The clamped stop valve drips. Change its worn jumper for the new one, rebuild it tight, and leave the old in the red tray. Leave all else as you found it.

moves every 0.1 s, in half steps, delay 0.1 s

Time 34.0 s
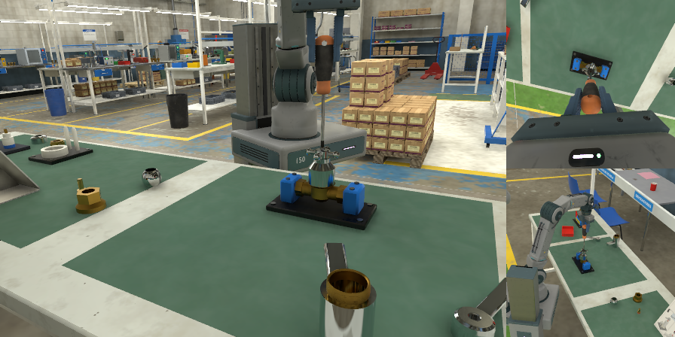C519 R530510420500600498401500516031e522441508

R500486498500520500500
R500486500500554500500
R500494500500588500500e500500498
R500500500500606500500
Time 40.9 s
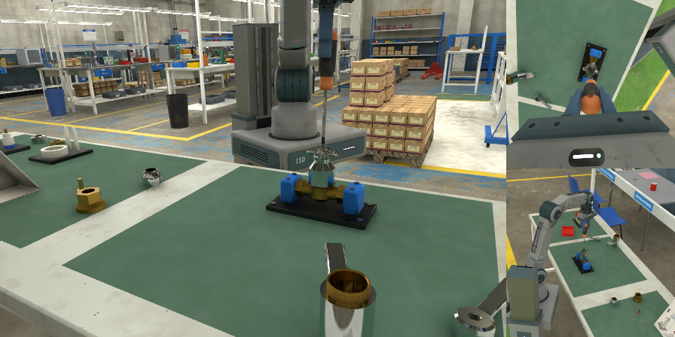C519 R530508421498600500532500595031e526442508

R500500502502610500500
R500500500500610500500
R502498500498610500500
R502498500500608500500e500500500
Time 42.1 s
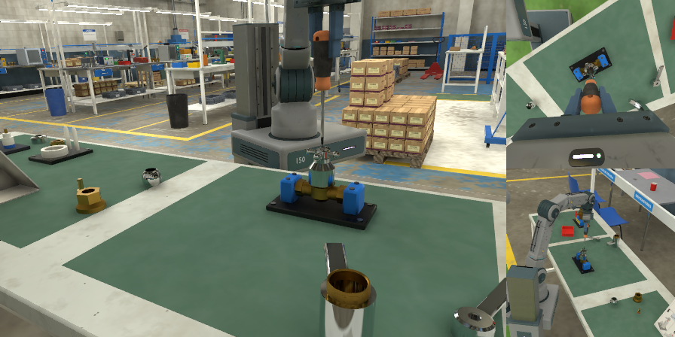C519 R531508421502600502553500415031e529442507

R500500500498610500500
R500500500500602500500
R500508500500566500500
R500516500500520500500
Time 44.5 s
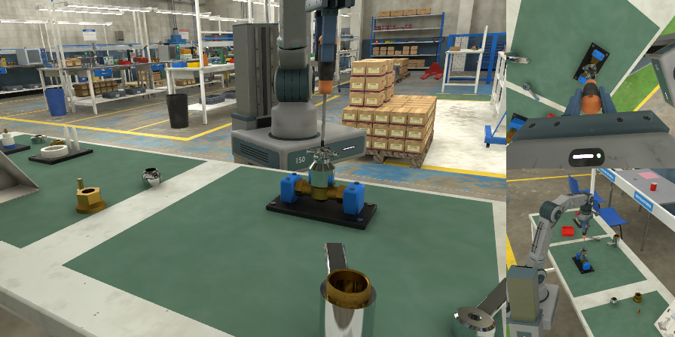C519 R530510421497600500470499595031e525442508

R500504498500388498500e484500504
R500504498500388500500
R501504498500386500500
R500504500500392500500
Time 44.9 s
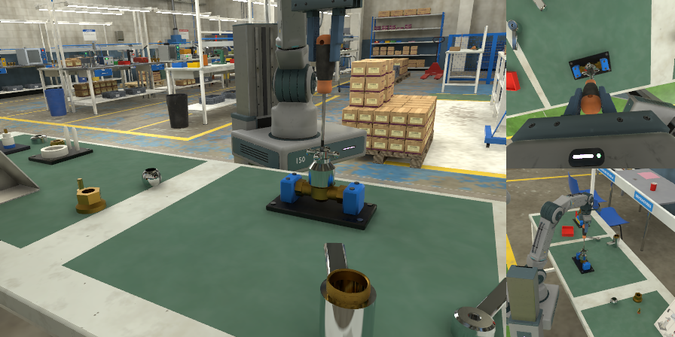C519 R530510420499600498411499545031e522442508

R500504500500430500500
R500504500500472500500
R500504500500494500500
hold
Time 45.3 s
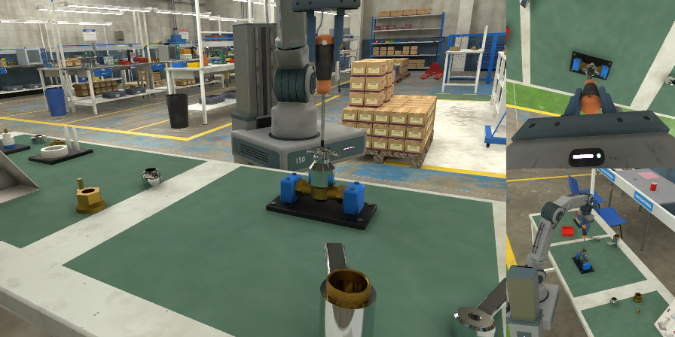C519 R530510420499600498401500517031e521442508

R500502500500500500500
R500494500500506500500
R500486500500520500500
R500486500500554500500
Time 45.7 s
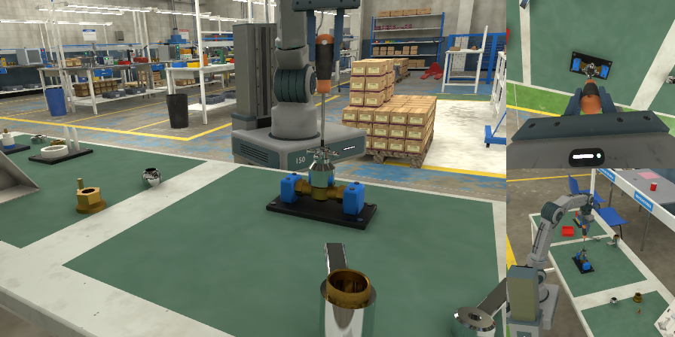C519 R530509420499600498403500522031e522441509

R500494500500588500500
R500500500500606500500
R500500500500610500500
R500498502500610500500
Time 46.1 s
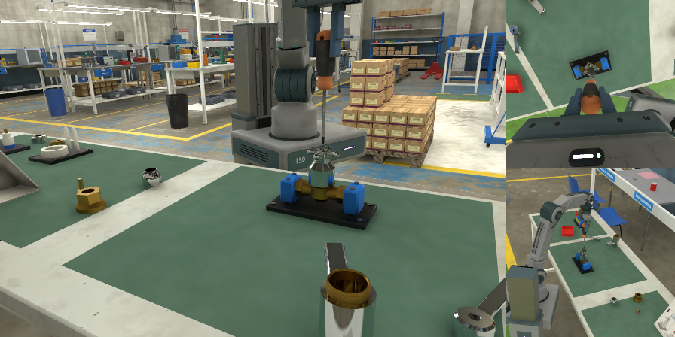C519 R530508421498600499439500579031e523441508

R500500500500610500500
R500500500500610500500
R500500500500610500500
R500500502500610500500
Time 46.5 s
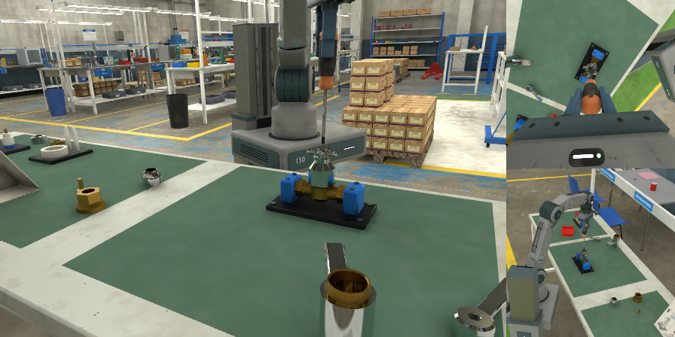C519 R530508421497600500513500599031e525442508

R500500502502610500500
R500500502500610500500
R500500500500610500500
R502498500500610500500
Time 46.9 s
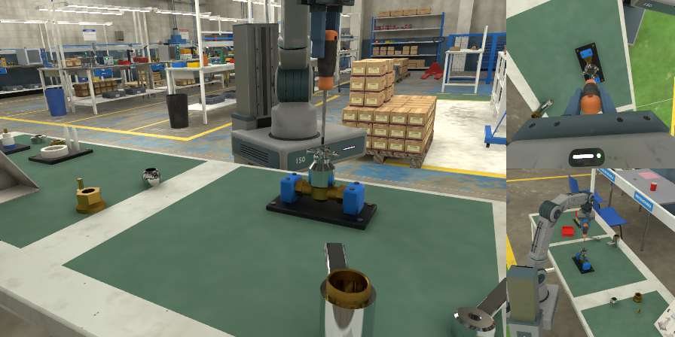C519 R530508421498600502579500561031e527442507

R500498500500610500500
R500500500500610500500e498500500
R502500501500602500500
R500500500500566500500
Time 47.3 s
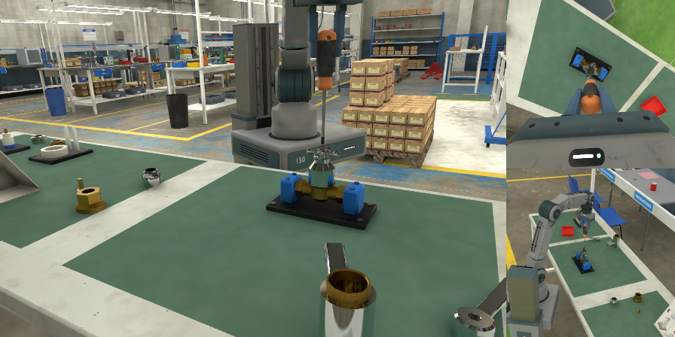C519 R530508421500600503599500489031e527442507

R502500500500526500500
R500498500
hold
hold
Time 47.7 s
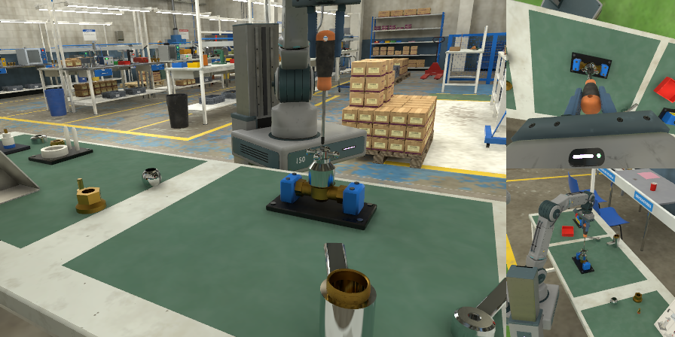C519 R530508421500600503597500477031e527442507

R500500500
hold
R499502502
R499506504
R501512504
R500514500500480500500
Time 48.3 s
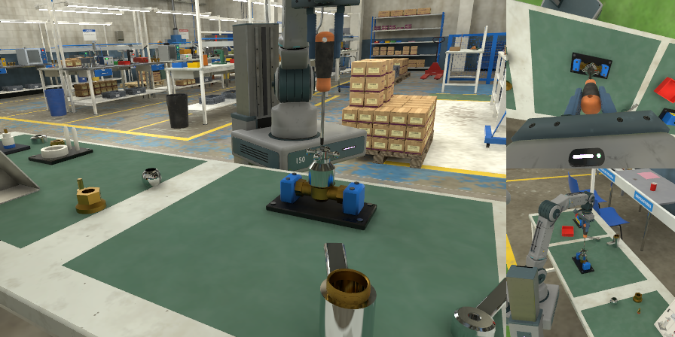C519 R530510421500600502597500477031e527442507

R500508500500440500500
R498504500500410500500
R498504499500398500500
R500504498500396500500
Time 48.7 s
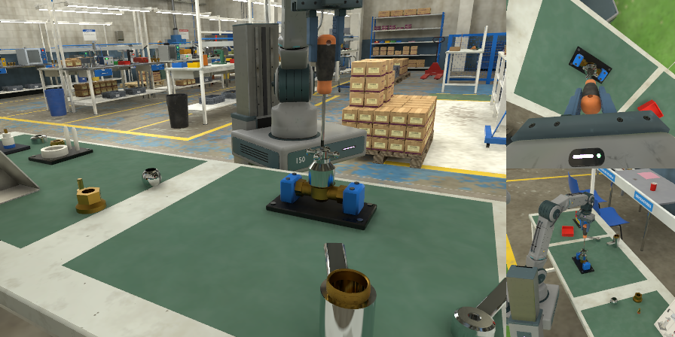C519 R530510421499600502595500530031e527442507

R500504498500396500500
R500504498500396500500
R500504498500396500500
R500504498500396500500
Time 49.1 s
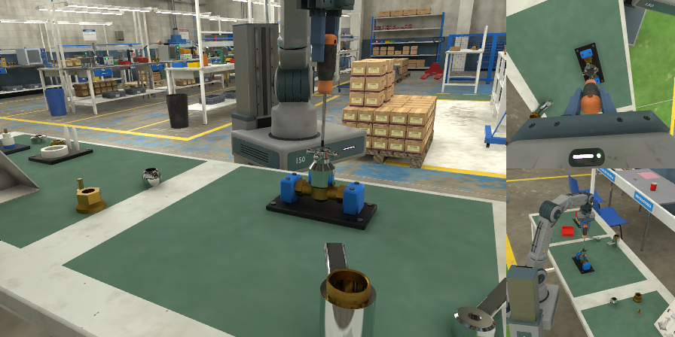C519 R530510421498600501550500586031e526442507

R500504498500396498500
R500504498500396500500
R501504498500396500500
R501504498500396500500
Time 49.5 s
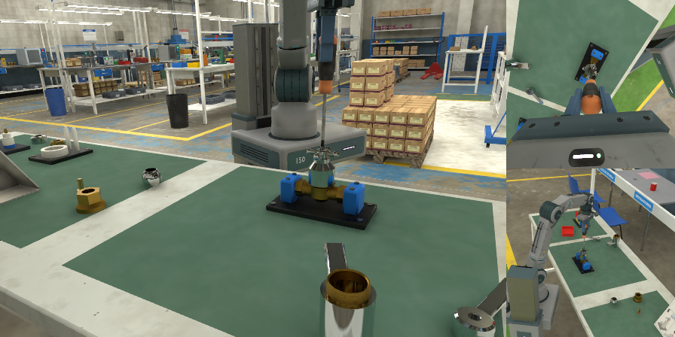C519 R530510421497600500488500599031e525442508

R500504500500394500500
R500504500500418498500
R500504500500456500500
hold
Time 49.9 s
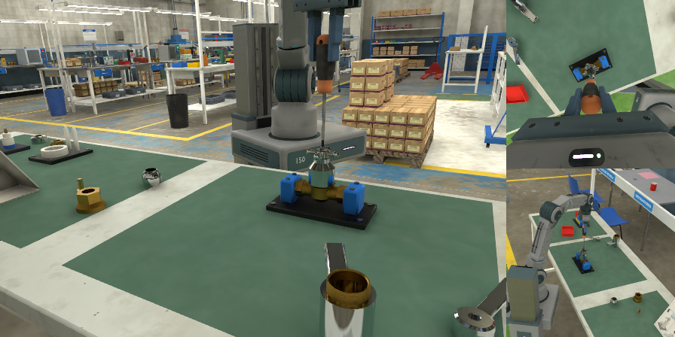C519 R530510421498600498431500573031e523441509

hold
hold
R500488500502500500504
R501476498500500500500
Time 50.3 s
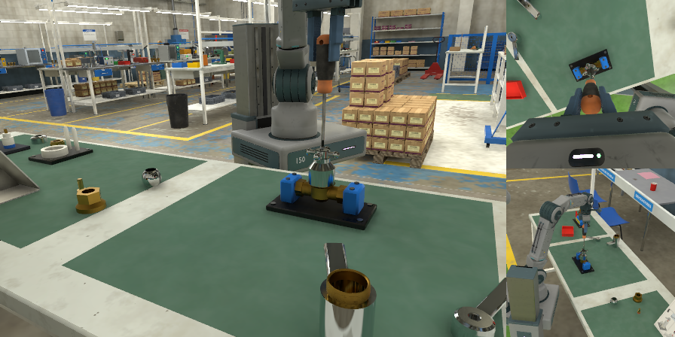C519 R530509421498600499430500572031e523441508

R516484490491496504500
R533508482481492508500
R549540474475486514500
R558562466469484517500
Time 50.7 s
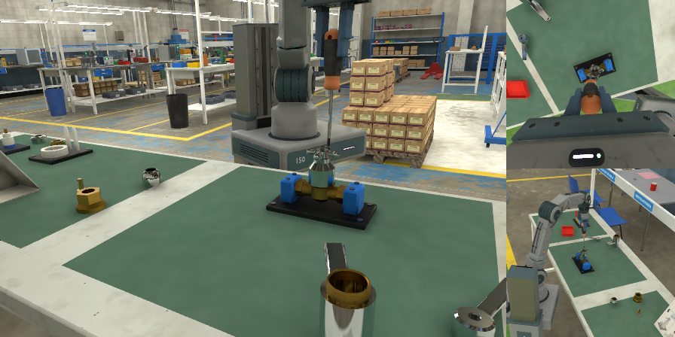C519 R536511417493599487427503568031e526441510

R562572465466484520500
R564574465466484520500
R564572465466482522500
R564572465468482522500e522512464
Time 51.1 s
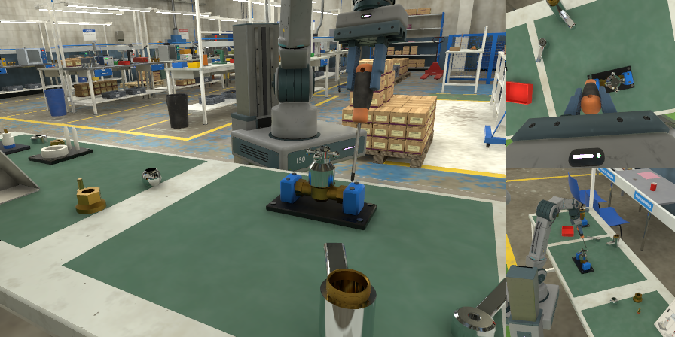C519 R547524411483592466419506559031e529441510

R564572465469484524500
R562574467469486524500
R564574467469486526500
R561572470471486525500
